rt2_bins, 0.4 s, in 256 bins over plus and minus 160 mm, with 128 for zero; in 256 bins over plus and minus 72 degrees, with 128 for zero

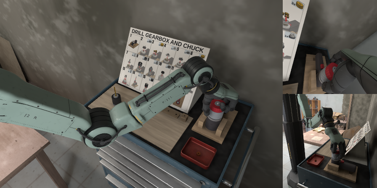R 713 -326 114, -1 -1 -100, 86 -51 0, 57, tips 20 18 149, 31 94 150, 8 94 150, -13 48 80. Base. Camera 130 -502 711, 53 52 -67, 67 -74 -5

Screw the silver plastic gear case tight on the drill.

0 128 128 128 128 128 184 129 128 128 128 128 128 128 128 128 128 128 128 128 128 128 128
